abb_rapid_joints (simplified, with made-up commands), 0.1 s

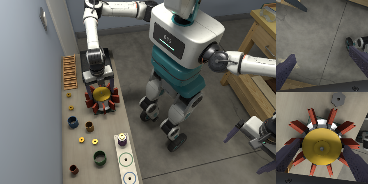R joints 103 23 -104 89 -78 82 -12, 486 -88 968, 0 0 -100, -97 25 0, 104. L joints 35 119 -25 100 116 -99 -3, 275 549 1127, 0 0 -100, 0 -100 0, 128. Torso joints 379. Base. Camera 739 494 1812, -39 -45 -80, -79 62 4
T_ROB_R: MoveAbsJ [103.1,23.2,-103.8,89.2,-77.8,81.9,-12.1], v10, fine, tool0;
T_ROB_R: g_MoveTo 104.0;
T_ROB_L: MoveAbsJ [35.4,119.3,-25.0,100.1,115.9,-98.7,-3.0], v10, fine, tool0;
T_ROB_L: g_MoveTo 128.0;
Set_torso [379.3];
Set_base [0.0,0.0,0.0];

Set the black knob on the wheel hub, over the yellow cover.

T_ROB_R: MoveAbsJ [103.8,23.3,-103.3,89.1,-77.2,82.6,-12.1], v30, fine, tool0;
T_ROB_L: MoveAbsJ [35.4,119.3,-25.1,100.1,115.9,-98.7,-3.0], v10, fine, tool0;
